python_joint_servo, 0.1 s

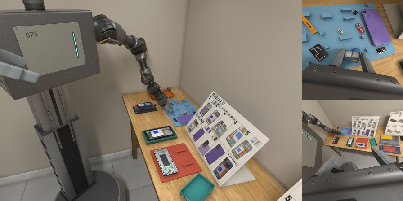R joints 81 60 -34 140 -65 30 -68, 368 -168 590, 10 81 -57, 99 -14 -3, 110. L joints -40 65 -23 91 19 -23 -93, 254 648 28, 56 32 -77, 50 -87 0, 48. Torso joints 915. Base. Camera 805 -266 719, -54 67 -51, 77 64 2
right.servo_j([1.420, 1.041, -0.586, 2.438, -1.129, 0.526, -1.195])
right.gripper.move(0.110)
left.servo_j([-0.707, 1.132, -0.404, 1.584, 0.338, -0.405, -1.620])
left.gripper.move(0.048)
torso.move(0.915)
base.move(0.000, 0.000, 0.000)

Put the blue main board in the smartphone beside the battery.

right.servo_j([1.419, 1.042, -0.586, 2.438, -1.129, 0.527, -1.197])
left.servo_j([-0.776, 1.193, -0.377, 1.653, 0.361, -0.440, -1.584])
left.gripper.move(0.044)
